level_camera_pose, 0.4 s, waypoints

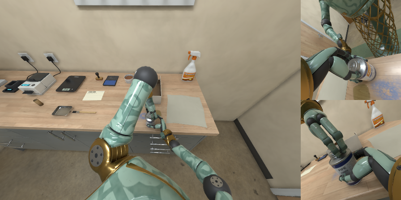R 4 560 311, -87 26 41, 43 0 90, 58, tips 13 5 105, 18 75 105, 3 75 105. L -2 501 314, 0 100 0, -53 0 85, 39, tips 14 -14 105, 18 -66 106, 3 -66 105. Camera 602, 0 76 65, 100 0 0
R501640328413526541543500590058t500500500i500500500m500500500 L500625329500600500447500585039t500500500i500500500m500500500

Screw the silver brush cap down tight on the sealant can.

R501640328413526541543500590043t503542490i499470495m500484497 L500625329500600500444500583048t500504500i500497500m500497500
